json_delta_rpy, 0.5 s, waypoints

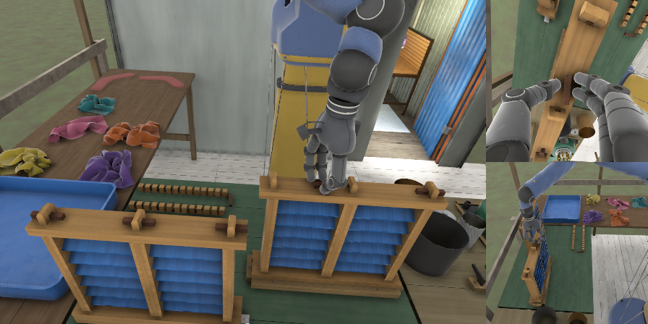R 906 -131 1179, -3 -1 -100, -97 -25 3, 22, tips 0 -23 176, 15 22 178, -15 22 178. Base. Camera 1441 -305 1613, -81 -2 -59, -5 100 4

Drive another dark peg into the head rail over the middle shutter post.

{"arm": {"position": {"x": -0.7, "y": 0.1, "z": -3.0}, "rotation": {"roll": 0.0, "pitch": 0.3, "yaw": 0.0}, "grip": 0.09, "thumb": {"thumb_x": 0.0, "thumb_y": 4.4, "thumb_z": 1.4}, "index": {"index_x": 0.0, "index_y": -5.0, "index_z": 0.0}, "middle": {"middle_x": 0.0, "middle_y": -4.0, "middle_z": 0.0}}}
